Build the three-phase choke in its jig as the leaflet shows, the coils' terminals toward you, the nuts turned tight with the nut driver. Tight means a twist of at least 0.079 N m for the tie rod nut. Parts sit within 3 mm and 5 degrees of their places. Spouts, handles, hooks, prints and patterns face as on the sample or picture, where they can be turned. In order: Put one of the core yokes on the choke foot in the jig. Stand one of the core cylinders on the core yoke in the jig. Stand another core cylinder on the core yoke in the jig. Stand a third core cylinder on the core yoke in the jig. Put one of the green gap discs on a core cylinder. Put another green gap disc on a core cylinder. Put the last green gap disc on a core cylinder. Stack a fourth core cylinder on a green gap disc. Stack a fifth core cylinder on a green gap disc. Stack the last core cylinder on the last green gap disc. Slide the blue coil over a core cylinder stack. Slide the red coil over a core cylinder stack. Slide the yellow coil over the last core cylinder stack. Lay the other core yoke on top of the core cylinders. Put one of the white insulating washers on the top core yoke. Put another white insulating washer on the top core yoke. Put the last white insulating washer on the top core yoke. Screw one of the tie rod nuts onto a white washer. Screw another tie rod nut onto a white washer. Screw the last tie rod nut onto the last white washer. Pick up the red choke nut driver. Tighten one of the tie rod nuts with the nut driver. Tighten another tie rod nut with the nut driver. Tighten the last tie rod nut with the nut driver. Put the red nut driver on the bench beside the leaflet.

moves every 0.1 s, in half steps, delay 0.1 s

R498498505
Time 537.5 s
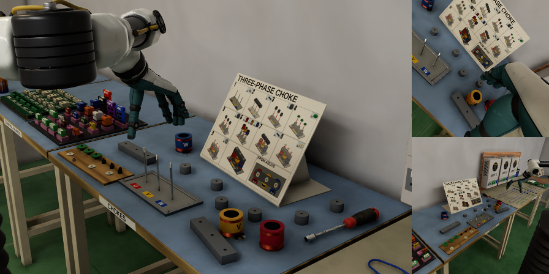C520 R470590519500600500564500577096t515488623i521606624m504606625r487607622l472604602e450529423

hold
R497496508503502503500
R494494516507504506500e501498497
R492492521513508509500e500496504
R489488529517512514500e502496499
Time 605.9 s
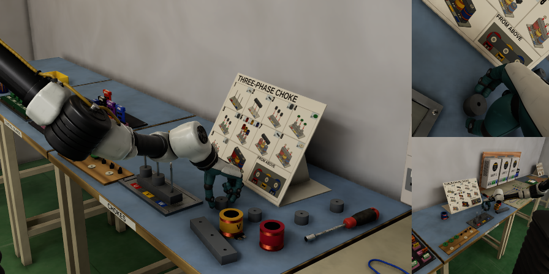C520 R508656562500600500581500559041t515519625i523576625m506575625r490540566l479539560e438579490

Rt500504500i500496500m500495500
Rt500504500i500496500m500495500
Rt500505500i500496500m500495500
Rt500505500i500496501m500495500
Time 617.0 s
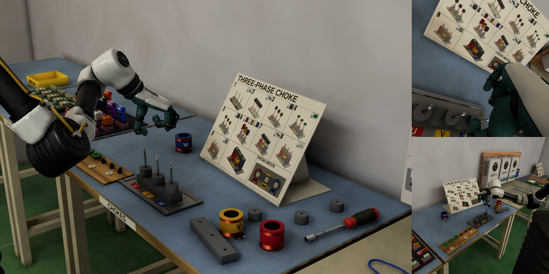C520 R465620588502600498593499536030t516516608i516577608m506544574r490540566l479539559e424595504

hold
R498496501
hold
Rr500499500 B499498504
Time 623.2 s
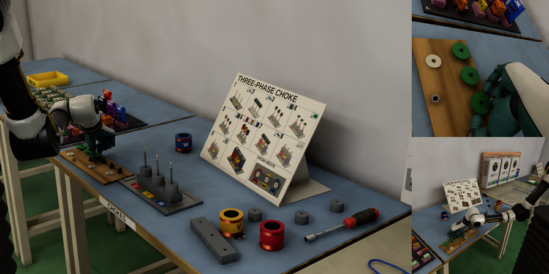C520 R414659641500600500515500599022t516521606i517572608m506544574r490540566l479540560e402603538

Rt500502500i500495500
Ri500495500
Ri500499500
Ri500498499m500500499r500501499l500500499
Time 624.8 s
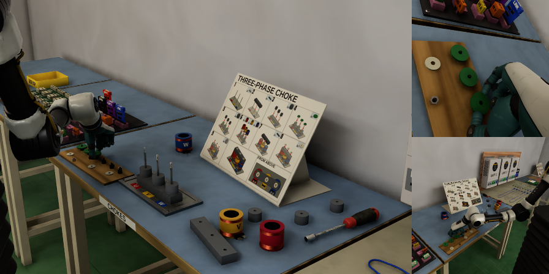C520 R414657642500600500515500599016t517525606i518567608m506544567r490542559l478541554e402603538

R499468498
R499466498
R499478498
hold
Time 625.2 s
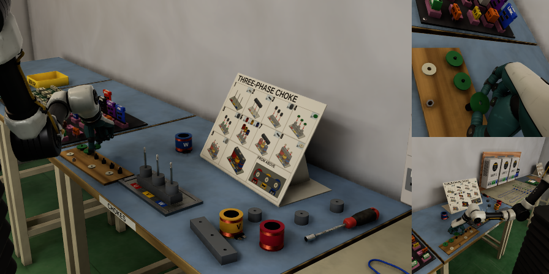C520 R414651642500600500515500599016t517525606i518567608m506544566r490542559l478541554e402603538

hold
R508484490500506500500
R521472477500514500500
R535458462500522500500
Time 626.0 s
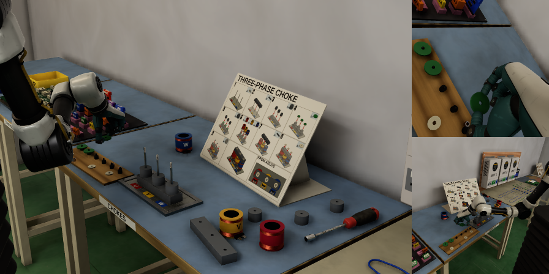C520 R428639628500600500539500592016t517525606i518567608m506544566r490542559l478541554e414605527

R566452433500528500500
R568458432497528499500
R570462431497530499500
R570470431500530500500
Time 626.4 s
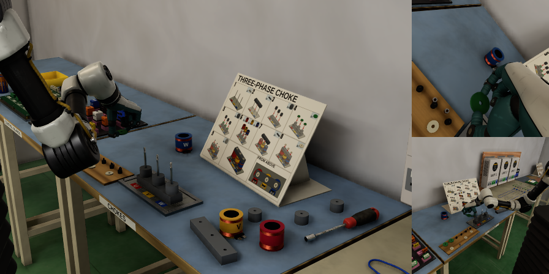C520 R442630614500600500557500582016t517525606i518567608m506544566r490542559l478541554e431601515

R573478429500532500500
R567490434498532501500
R559502442498532501500
R542510457500526500500
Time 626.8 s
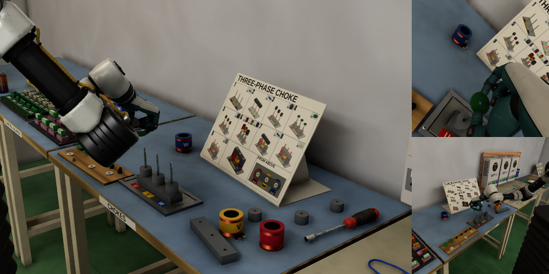C520 R455628601499600500572500569016t517525606i518567608m506544566r490542559l478541554e448590506

R529514472499520498500
R512508488
R503502497
hold
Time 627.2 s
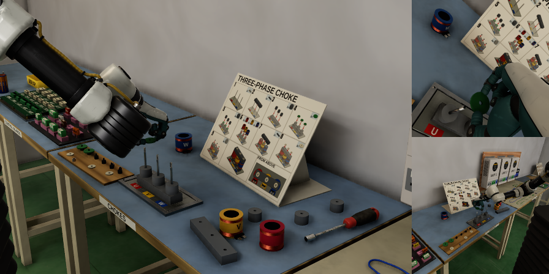C520 R461630596500600500580500560016t517525606i518567608m506544566r490542559l478541554e455583501

hold
R498498501500502500500
hold
R491502504500500500500
R481512506
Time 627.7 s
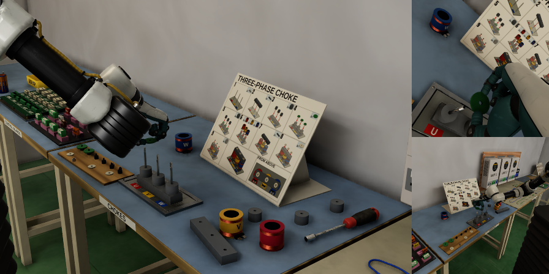C520 R461631596500600500581500559016t517525606i518567608m506544566r490542559l478541554e455583501

R477518506
R478518505
R486514504
R494510501
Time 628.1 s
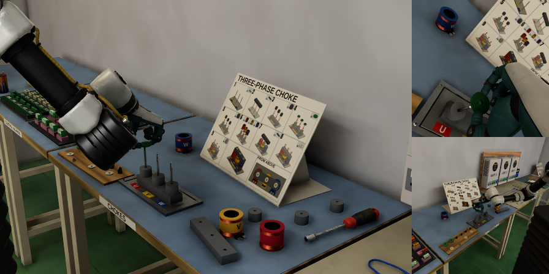C520 R457634597500600500580500560016t517525606i518567608m506544566r490542559l478541554e447591502

R498504501t501502499i500496499
hold
hold
hold
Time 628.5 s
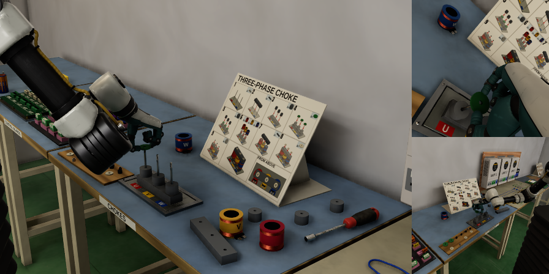C520 R457636597500600500580500560016t518525606i517567608m506544566r490542559l478541554e445592502

hold
hold
R496498502
hold
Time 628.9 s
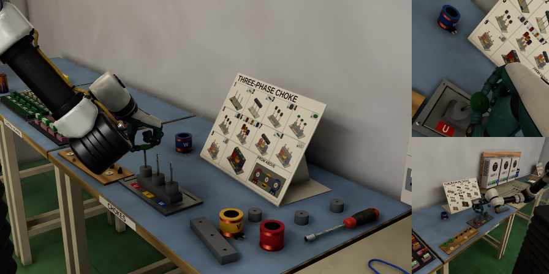C520 R457636597500600500580500560015t518525606i517567608m506544566r490542559l478541554e445592502

hold
R498498501
hold
R498500501
R498508501
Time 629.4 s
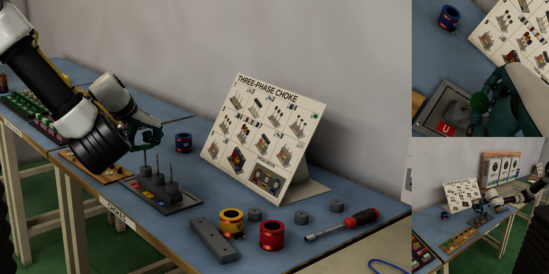C520 R457636597500600500580500560015t518525606i517567608m506544566r490542559l478541554e445593502

R496518502
R496526502
R498530501
R498532501
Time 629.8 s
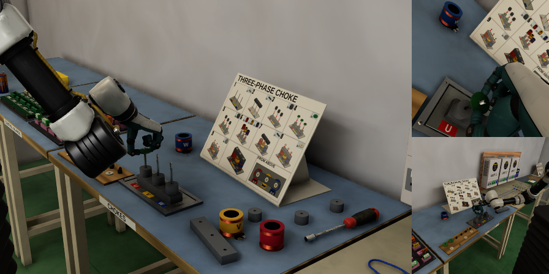C520 R457640597500600500580500560015t518525606i517567608m506544566r490542559l478541554e441595502

R498532501
R498530501t499501499
R496528502
R498522501
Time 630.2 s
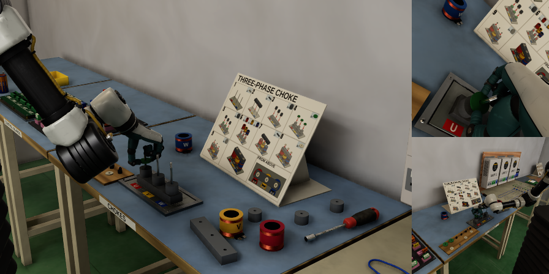C520 R457647597500600500580500560015t518525606i517567608m506544566r490542559l478541554e438597501

R498516501
hold
R498502501
hold
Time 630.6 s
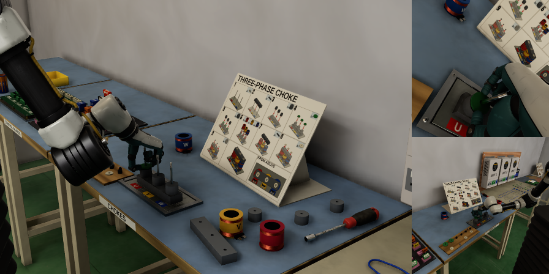C520 R456650598500600500580500560015t517525605i517567608m506544566r490542559l478541554e436599502

hold
Ri501498499
Rt500500501i500499500
Rt500498500i500502500
Rt499495500i499504500
Rt499493501i499506500m500500502r500500502l500500501
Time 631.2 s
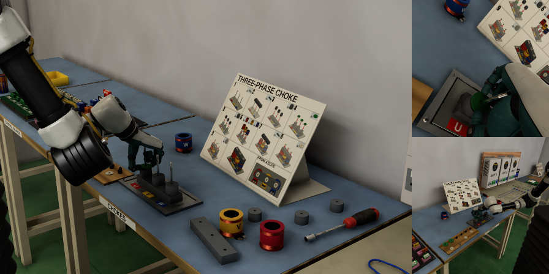C520 R456650598500600500580500560017t517524605i517569608m506544566r490542559l478541554e436599502

Rt499493501i499505499m500500505r500498503l500500502
Rt500498501m500500506r500499505l500500503
Rt500501500m500500505r500499504l500500502
Rl500500502
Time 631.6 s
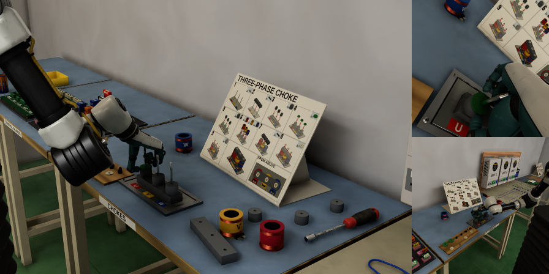C520 R457651598500600500580500560026t516518606i516575607m506544572r490540563l478541556e436599502

Rt500501500i500499500r500500502
Rm500500501
Rl501500501
hold
R498488501t500498500i500503500
R498472501l500499501
R498450501i500502500
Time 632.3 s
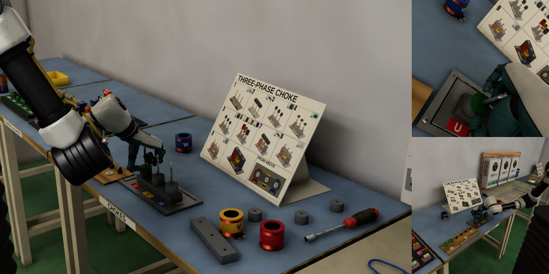C520 R457649598500600500580500560026t516519606i516575607m506544574r490540566l478540558e436599502

R498430501
R491424509500494500500
R477432522500486500500
R458456543500478500500
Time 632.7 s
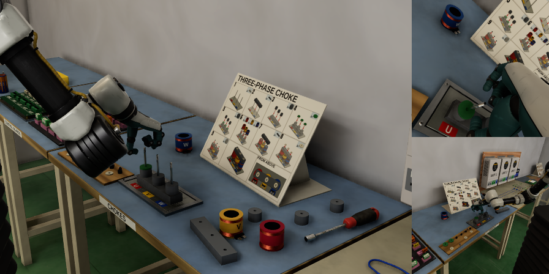C520 R456636599500600500579500562027t516518606i516576607m506544574r490540566l478539559e443594502

R439482563500472500500
R426500578500468500500
R423510581500468500500
R423516581500470500500
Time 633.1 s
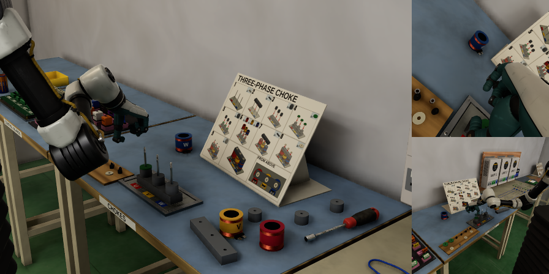C520 R441633614500600500562500578027t516518606i516576607m506544574r490540566l478539559e427603516

R424520579500472500500
R427524577500472500500
R428526574502472499500
R427530575502472499500
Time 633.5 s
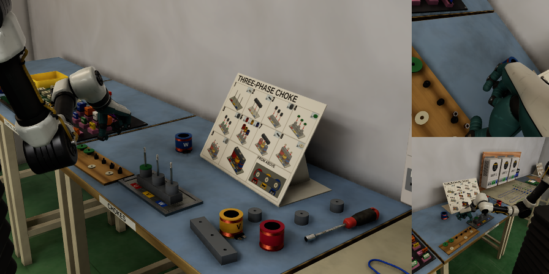C520 R428638629500600499547501588027t516518606i516576607m506544574r490540566l478539559e413605527

R428534573502472499500
R429536572500472500500
R435538565501472502500
R448534554503474501500
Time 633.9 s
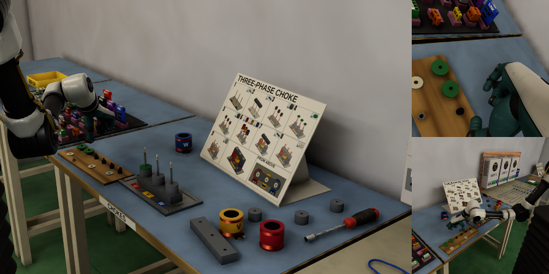C520 R413646644500600499528501596027t516518606i516576607m506544574r490540566l478539559e400602540

R464528536502480499500
R478516519502486499500
R491506504
hold
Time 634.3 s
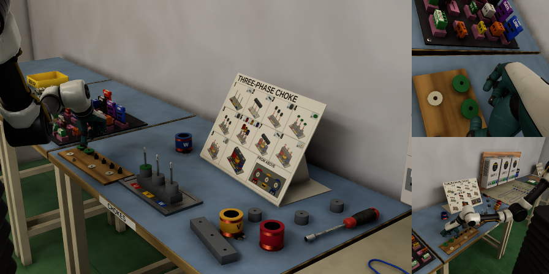C520 R406651652500600500515500599027t516518606i516576607m506544574r490540566l478539559e395599548

hold
R499496498
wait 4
R500508496
R499522494498500501500
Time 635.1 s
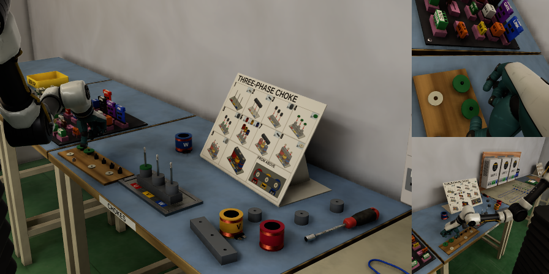C520 R406652652500600500515500599027t516518606i516576607m506544574r490540566l478539559e396599548

R499530494
R498526496
R498518496
R497510499
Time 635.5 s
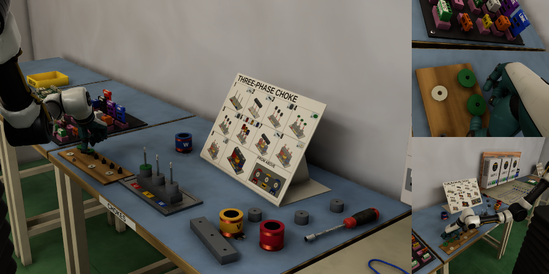C520 R406657651500600499515501599027t516518606i516576607m506544574r490540566l478539559e395598548

R499504498
hold
hold
Rt500505500i500495500
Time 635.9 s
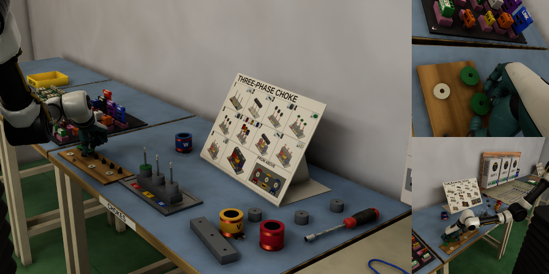C520 R406659651500600499515501599027t516518606i516576607m506544574r490540566l478539559e395598549

hold
Ri500495500
Ri501495500
Rt501501500i501495500
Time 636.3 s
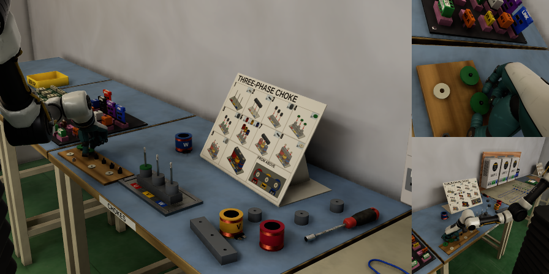C520 R406659651500600499515501599020t516522606i517571607m506544574r490540566l478539559e395598549

Rt500499500i500495500
Rt500496500i500495500
Rt500501500i500499500
Rt500504499i500499499m500500497r500500497l501500498
hold
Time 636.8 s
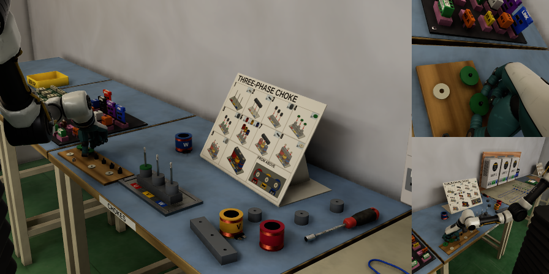C520 R406659651500600499515501599019t516521606i517566608m506544574r490540566l478539559e395598549

Rt500504499i500497499m500500497r500500497l501501497
Ri501496499m500500497r500500497
Rm500500497l500500498
Rm500500497r500501497l500500498
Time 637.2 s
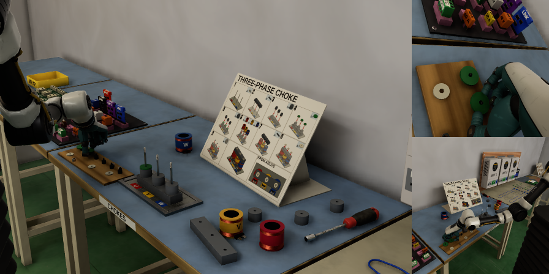C520 R406659651500600499515501599016t517525606i517567608m506544570r490540562l479540556e395598549

Rm500500497
hold
hold
R497490499
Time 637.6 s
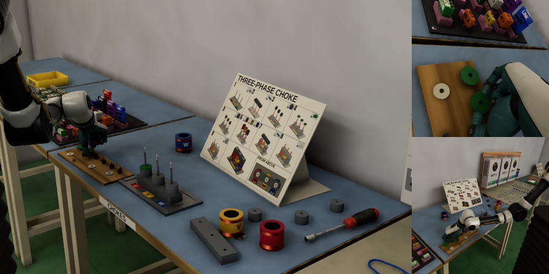C520 R406659651500600499515501599015t517525606i518567608m506544566r490541560l478540554e395598549

R497482499
R497474499
R499472498
R499468498
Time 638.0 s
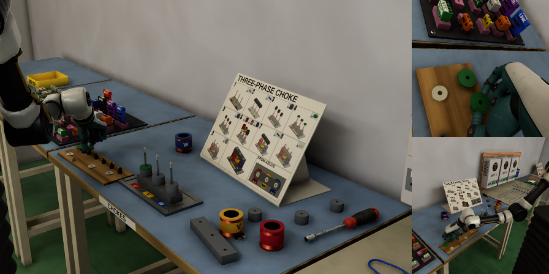C520 R406655651500600500515500599015t517525606i518567608m506544566r490541560l478540554e396599548

R499468498
R499476498
hold
hold
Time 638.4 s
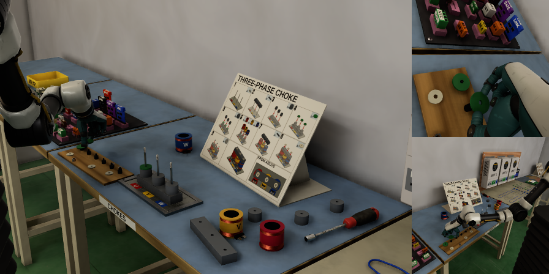C520 R406651651500600500515501599015t517525606i518567608m506544566r490541560l478540554e396599548

hold
R509486485500512500500
R521476473502524499500
R532470459502532499500
R539466451500536500500
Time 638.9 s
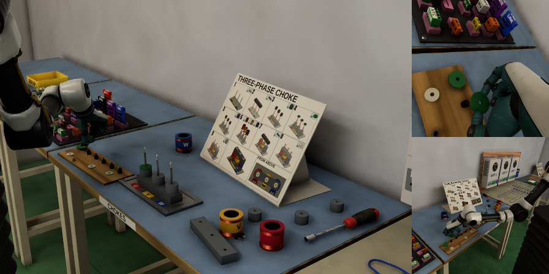C520 R408650649500600500523500597015t517525606i518567608m506544566r490541560l478540554e396600545

R544464447500538500500
R547464444500538500500
R551464437498538501500
R553464434497538499500
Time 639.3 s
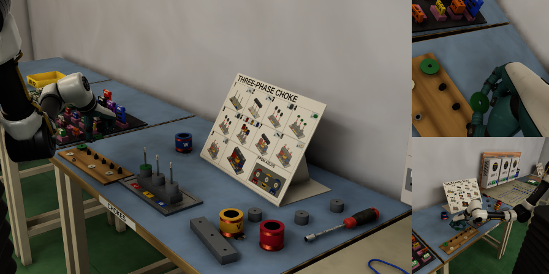C520 R418643638499600501548500588015t517525606i518567608m506544566r490541560l478540554e400604537

R555464433499538498500
R559466431499538498500
R560468429500538500500
R558470430498538501500
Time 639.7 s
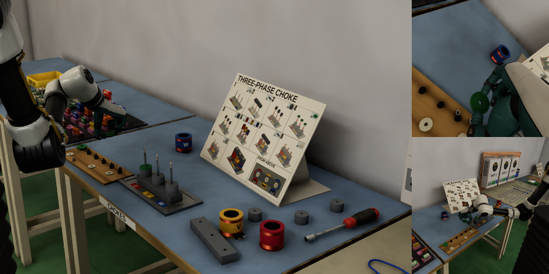C520 R430636624500600500570500571015t517525606i518567608m506544566r490541560l478540554e408606528

R560472429497538499500
R560474429497536499500
R559478431500536500500
R559480431500538500500
